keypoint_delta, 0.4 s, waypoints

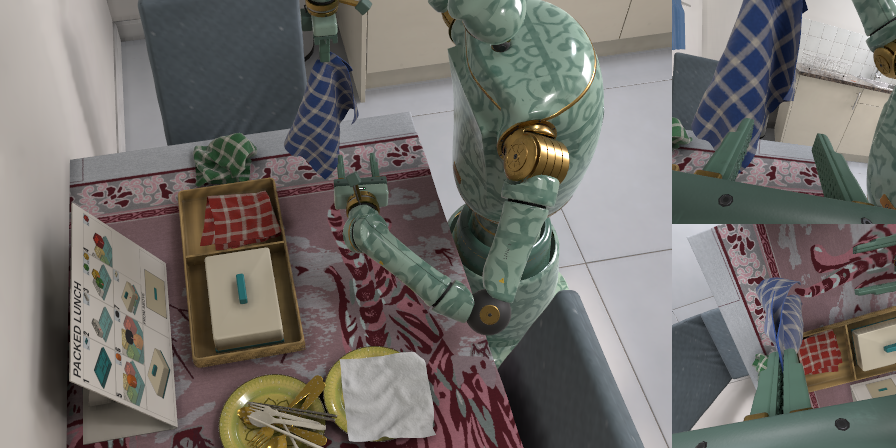R -40 1196 1385, 1 100 -1, 11 -1 -99, 3. L 27 1370 1239, -7 5 100, 100 1 7, 58. Base. Camera 1629, -1 79 61, 100 1 0

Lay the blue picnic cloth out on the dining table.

R495502499495499494503499506 L495496522504496499504497503 B500500500
